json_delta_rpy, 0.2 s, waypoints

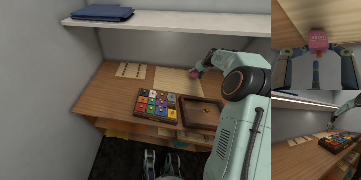R 731 -182 78, 55 -14 -83, 61 74 28, 59, tips 0 -27 145, 34 24 148, -38 22 146. Base. Camera 66 222 560, 62 10 -78, 16 -99 0

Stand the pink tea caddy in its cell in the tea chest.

{"arm": {"position": {"x": -72.7, "y": 19.0, "z": -0.1}, "rotation": {"roll": 0.1, "pitch": 0.4, "yaw": 0.0}, "grip": 0.31, "thumb": {"thumb_x": 0.0, "thumb_y": 8.1, "thumb_z": -1.8}, "index": {"index_x": -7.4, "index_y": -9.1, "index_z": -2.2}, "middle": {"middle_x": 0.6, "middle_y": -0.3, "middle_z": 0.2}}, "base": {"forward": 0.1, "left": -0.6, "turn_left": 0.0}}
